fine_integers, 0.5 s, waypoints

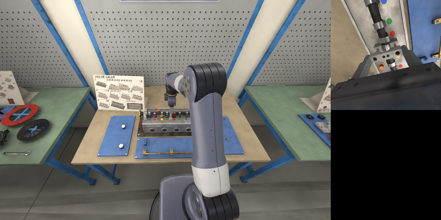R 569 116 191, -1 0 -100, -100 -1 1, 75. Base. Head 0 48. Camera 20 154 778, 67 0 -74, 0 -100 0
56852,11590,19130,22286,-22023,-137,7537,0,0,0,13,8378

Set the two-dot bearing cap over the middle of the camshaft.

56775,11613,17920,22285,-22021,-137,6582,3,-38,-1,3,8366
